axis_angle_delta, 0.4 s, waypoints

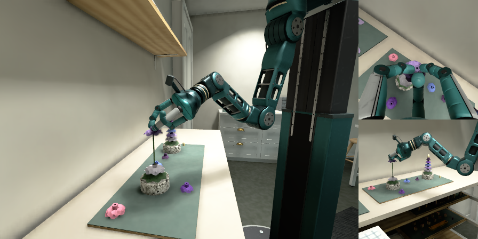R 594 94 1039, 80 -12 -59, -22 -97 -10, 17, tips 0 -17 142, 10 6 152, 19 -11 99. Camera 628 578 1149, -22 -96 -18, -97 22 -1

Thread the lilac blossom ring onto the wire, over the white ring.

position: 0.0 0.0 -0.8; rotation: 0.68 -0.72 0.12 0.2; gripper: 1.6; thumb: 0.0 0.1 -0.1; index: -0.2 -0.1 -0.1; middle: 0.0 0.0 0.0
